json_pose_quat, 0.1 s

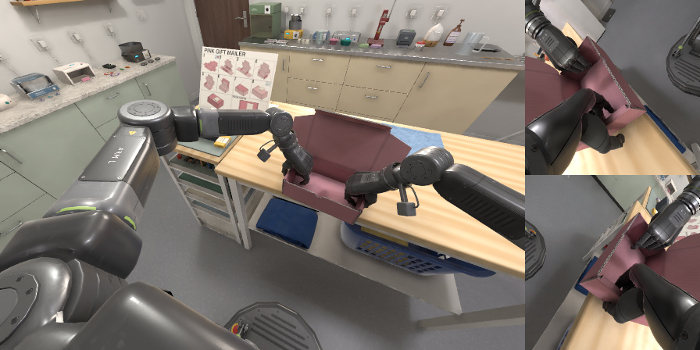R 501 -89 870, 13 -17 -98, 9 98 -16, 2, tips 17 31 124, 17 49 121, 7 46 64, -10 45 58, -22 42 51. L 524 117 874, 16 16 -97, 10 98 18, 30, tips 15 -16 124, 15 -78 125, 6 -44 75, -10 -40 66, -22 -39 60. Base. Head 24 44. Camera 98 34 1354, 61 29 -74, 41 -91 -3
{"right": {"position": [0.501, -0.089, 0.870], "rotation": [0.067, 0.042, 0.993, -0.084], "gripper": 0.002, "thumb": [0.017, 0.031, 0.124], "index": [0.017, 0.049, 0.121], "middle": [0.007, 0.046, 0.064], "ring": [-0.010, 0.045, 0.058], "little": [-0.022, 0.042, 0.051]}, "left": {"position": [0.524, 0.117, 0.874], "rotation": [0.077, 0.056, 0.992, 0.087], "gripper": 0.030, "thumb": [0.015, -0.016, 0.124], "index": [0.015, -0.078, 0.125], "middle": [0.006, -0.044, 0.075], "ring": [-0.010, -0.040, 0.066], "little": [-0.022, -0.039, 0.060]}, "base": [0.000, 0.000, 0.000], "head": [0.420, 0.769]}

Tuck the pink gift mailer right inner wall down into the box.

{"right": {"position": [0.503, -0.092, 0.871], "rotation": [0.066, 0.053, 0.994, -0.065], "gripper": 0.000, "thumb": [0.017, 0.035, 0.123], "index": [0.018, 0.048, 0.121], "middle": [0.007, 0.046, 0.063], "ring": [-0.010, 0.045, 0.059]}, "left": {"position": [0.524, 0.121, 0.864], "rotation": [0.073, 0.058, 0.991, 0.100], "gripper": 0.027, "index": [0.017, -0.073, 0.125], "ring": [-0.010, -0.040, 0.065]}, "base": [0.000, 0.000, 0.001]}
